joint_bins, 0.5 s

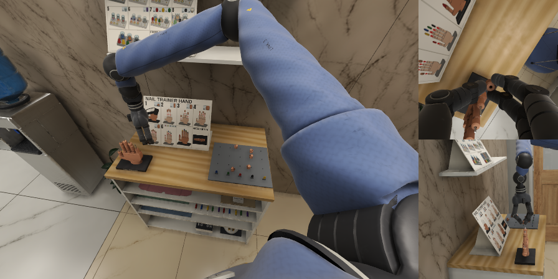R joints 108 17 -117 92 -70 20 -8, 795 -23 182, -7 -2 -100, -99 15 7, 3, tips 0 -14 176, 15 14 178, -15 9 177. Torso joints 744. Head -26 43. Camera 133 -39 744, 65 -31 -69, -43 -90 0

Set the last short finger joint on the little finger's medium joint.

126 103 129 100 125 138 116 0 128 128 128 128 128 128 128 129 129 129 128 128
